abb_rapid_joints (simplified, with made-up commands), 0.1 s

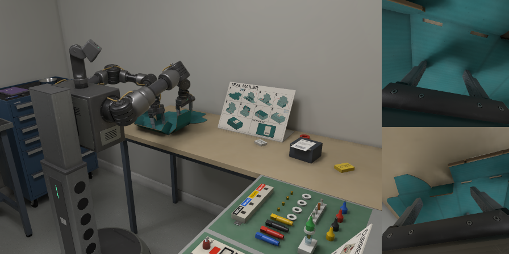R joints 109 7 -121 64 -64 25 60, 669 -130 936, 13 7 -99, -99 1 -13, 110. L joints 98 3 -107 74 -69 15 74, 574 14 866, 0 -14 -99, 100 0 0, 84. Torso joints 662. Base. Camera -850 -1339 1607, 74 57 -37, 60 -80 -3
T_ROB_R: MoveAbsJ [109.1,7.4,-121.5,64.4,-63.6,25.3,60.5], v10, fine, tool0;
T_ROB_R: g_MoveTo 109.5;
T_ROB_L: MoveAbsJ [98.2,2.7,-106.5,74.2,-68.9,14.6,73.5], v10, fine, tool0;
T_ROB_L: g_MoveTo 83.8;
Set_torso [661.5];
Set_base [0.0,0.0,0.0];

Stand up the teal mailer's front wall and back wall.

T_ROB_R: MoveAbsJ [105.4,6.2,-122.6,61.0,-61.6,23.8,59.2], v300, fine, tool0;
T_ROB_L: MoveAbsJ [97.1,2.7,-107.0,73.8,-68.0,13.9,73.1], v60, fine, tool0;
T_ROB_L: g_MoveTo 84.2;
Set_torso [660.7];
